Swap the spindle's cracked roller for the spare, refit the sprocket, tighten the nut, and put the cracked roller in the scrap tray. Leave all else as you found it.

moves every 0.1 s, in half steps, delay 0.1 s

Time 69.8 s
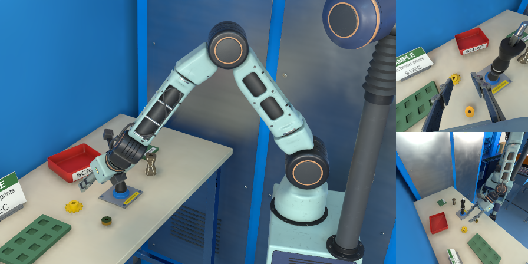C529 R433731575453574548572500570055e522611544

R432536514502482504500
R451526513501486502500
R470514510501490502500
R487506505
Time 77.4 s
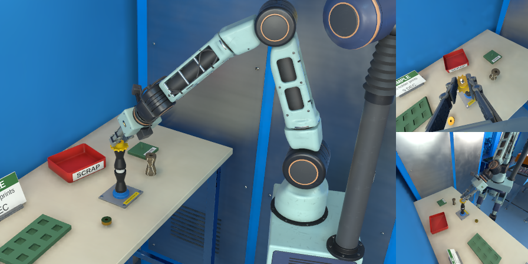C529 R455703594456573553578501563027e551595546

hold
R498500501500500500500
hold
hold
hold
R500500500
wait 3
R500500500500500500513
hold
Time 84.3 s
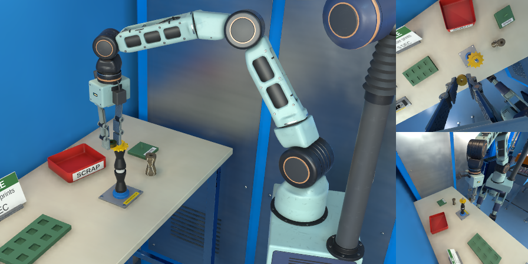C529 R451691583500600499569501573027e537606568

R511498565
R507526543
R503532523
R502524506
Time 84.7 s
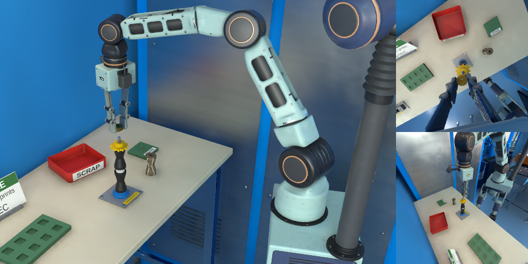C529 R453692595501600499570500571027e536609572

R500514500
hold
R500500500
hold
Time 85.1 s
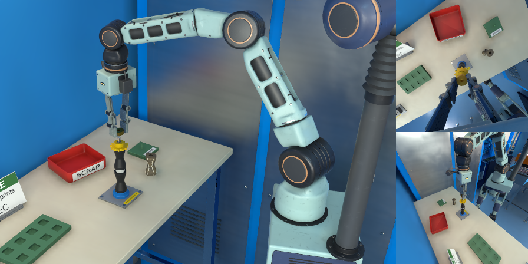C529 R453694596501600499570500571027e536609572

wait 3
R500502500
R500506500
R500510500
R500510500
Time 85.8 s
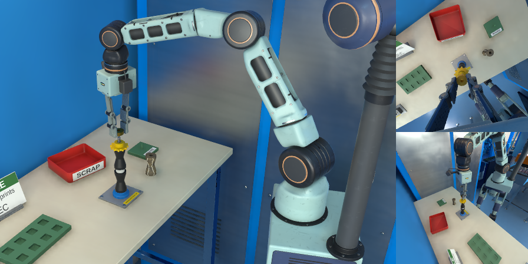C529 R453695595501600499570500571027e536609572

R500510500
R500510500
R500510500
R500508500
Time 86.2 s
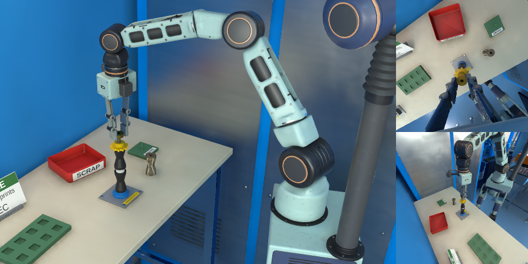C529 R453697595501600499570500571027e535609572

R500508500
R500508500
R500506500
R500500500
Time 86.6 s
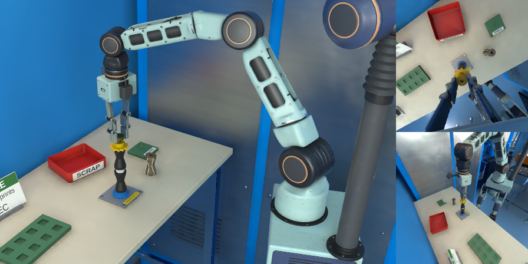C529 R454699595501600499570500571027e535609572

hold
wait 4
R500500500501524502500
R500500500501552502500
R500500500500576500500
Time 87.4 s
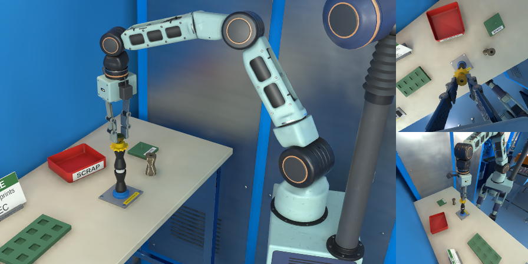C529 R454699595500600499575500566027e535609572

R500500500500596500500
R500500500500606500500
R500500500500606500500
R500500500500608500500
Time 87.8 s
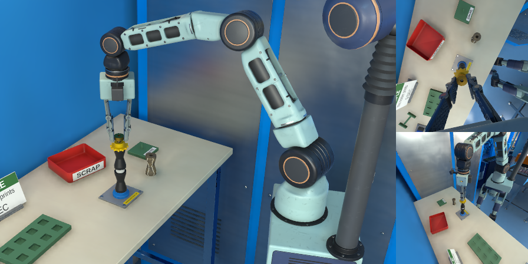C529 R453699595500600499600500495027e534608567

R500500500500608500500
R500500500500606500500
R500500500500606500500
R500500500500606500500
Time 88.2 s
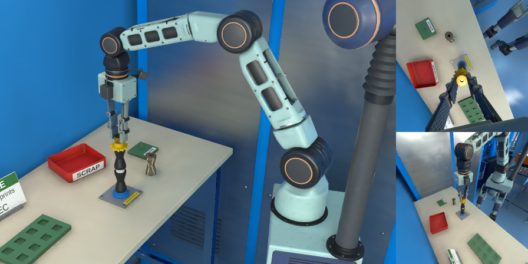C529 R453699595500600500565500424027e532607563

R500500500500608500500
R502500499500606500500
R502500499500608500500
R502500499500606500500
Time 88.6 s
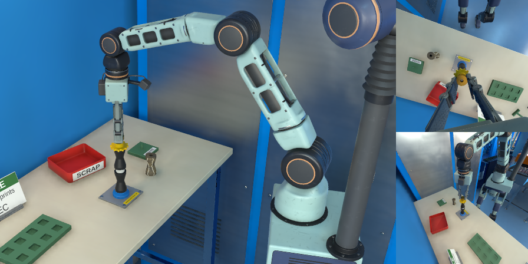C529 R453699595500600500489500401027e530607559

R502500499500606500500
R501500497500608500500
R501500497500610500500
R501500497500610500500
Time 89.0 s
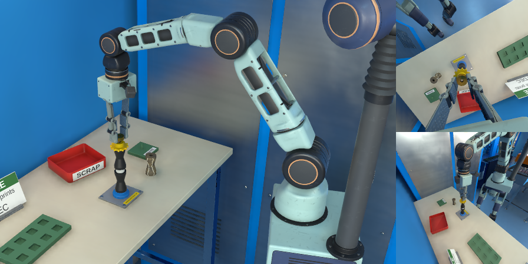C529 R453699596500600500420500440027e528608555

R501500497500606500500
R501502497498606501500
R499502498498608501500
R499502498500608500500
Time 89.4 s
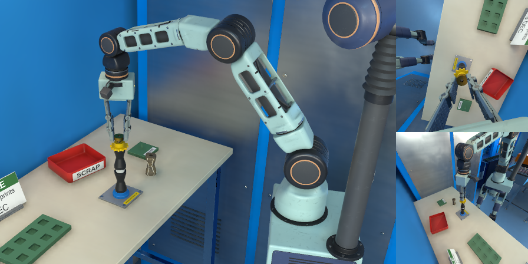C529 R454699596500600500401500517027e526609551

R498502496500606500500
R498502496500606500500
R499502498500606500500
R499502498500608500500
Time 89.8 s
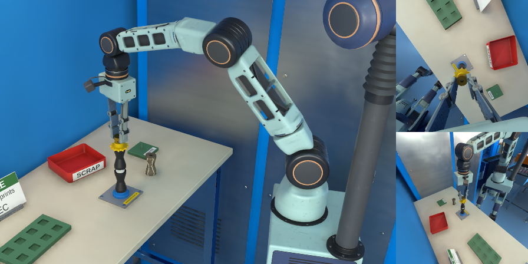C529 R454699596500600500445501583027e524610547

R499502498500600500500
R499502498500560500500
R499502498500522500500
hold
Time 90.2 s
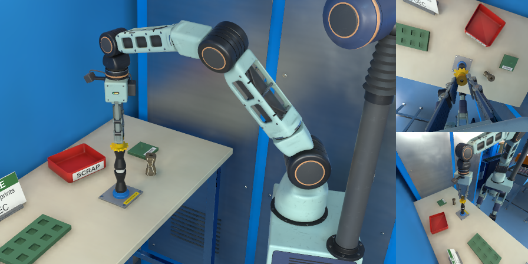C529 R454699596500600500499500600027e522611544

hold
R499502498500496500510
R499502498500484500500
R499502498500446500500
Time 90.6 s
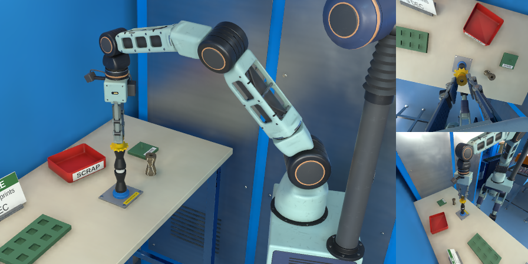C529 R454699595500600500498500600029e522611544

R499500503500410500500
R501498502500394500500
R500498500500390500500
R500500500500390500500
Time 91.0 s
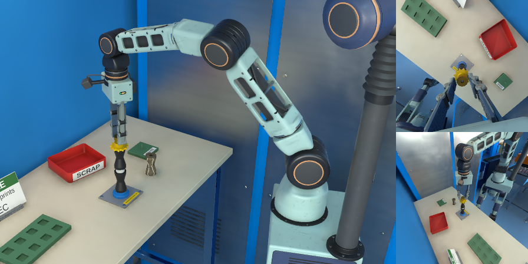C529 R453699595500600500445500583037e524610547

R501500502500390500500
R501500502500390500500
R500500500500388500500
R500500500500390500500
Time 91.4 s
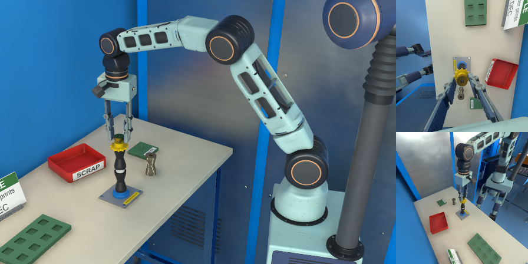C529 R454699595500600500400500505037e527608553

R500500500500390500500
R500500500500390500500
R500500500499392498500
R500500500499390498500
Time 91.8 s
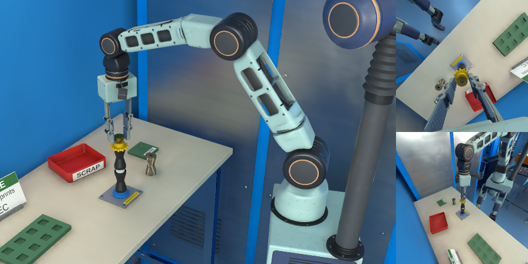C529 R453699595500600500422500437037e529608556

R500500500500390500500
R500498500500390500500
R500500500500392500500
R500502500500390500500
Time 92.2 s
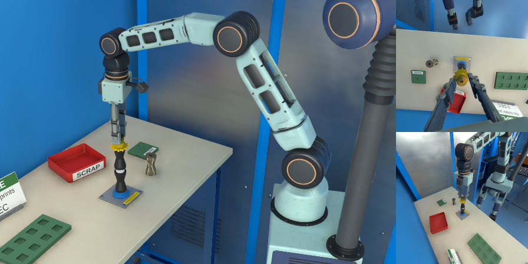C529 R453699595500600500504500400037e531607561

R500500500500390500500
R500498500500392500500
R500500500500388500500
R500502500500388500500
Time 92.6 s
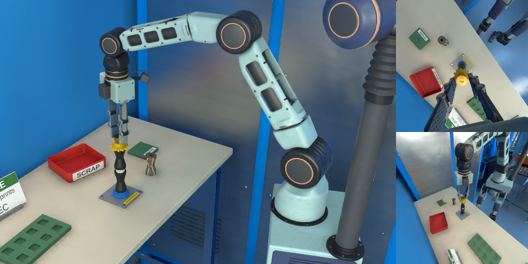C529 R453699595500600500577500436037e533608565

R500500500500390500500
R500500500500392500500
R500500500500394500500
R500500500500390500500
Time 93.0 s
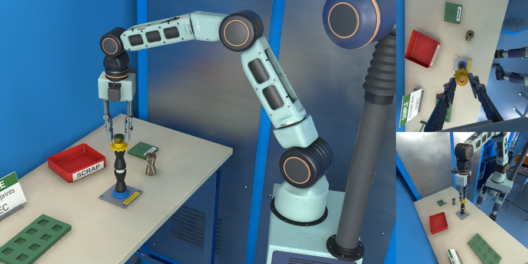C529 R453699595500600500599500515037e535608569

R500500500500398500486
R500500500500430500500
R500500500500472500500
R500500500500514500500
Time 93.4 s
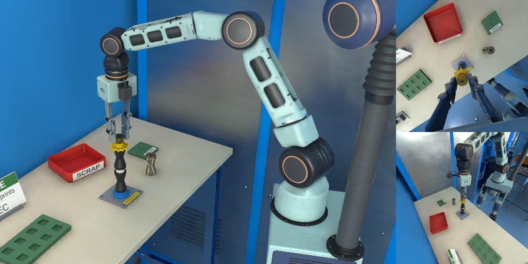C529 R453699595500600500573500568028e535609572

R500500500500546500500
R500500500500576500495
R500500500500596500500
R500500500500604500500
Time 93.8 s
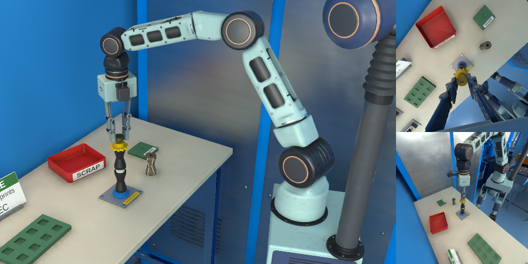C529 R453699595500600500594500534027e534608569

R500500500500606500500
R500500500500608500500
R500500500500608500500
R500500500500608500500
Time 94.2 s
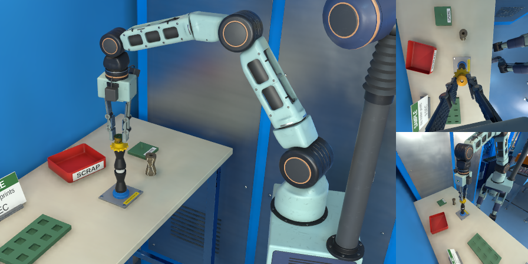C529 R453699595500600500590500456027e533608565

R500500500500608500500
R500500500500608500500
R500500500500606500500
R499500498500608500500
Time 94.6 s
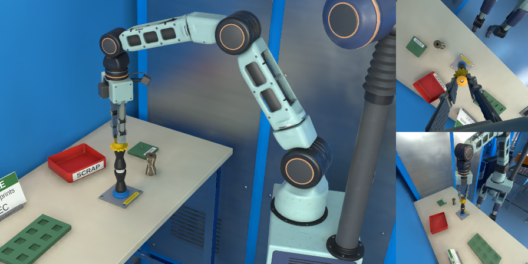C529 R453699595500600500529500404027e531608561

R499500498500608500500
R499500498500606500500
R499500498500608500500
R499500498500608500500
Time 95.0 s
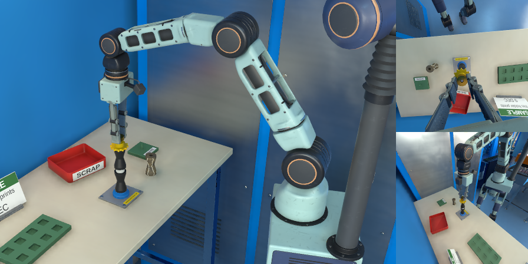C529 R453699595500600500450500413027e529608557

R499500498500606500500
R499500498500608500500
R499500498500606500500
R499500498500606500500
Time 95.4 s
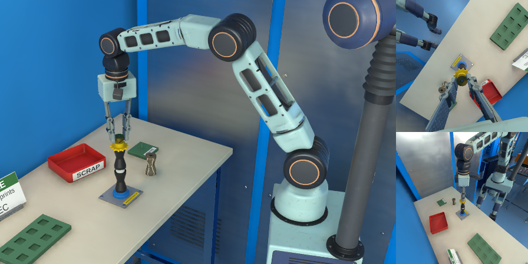C529 R453700596500600500403500477027e527608553

R499500498500608500500
R499500498500606500500
R499500498500606500500
R499500498500608500500
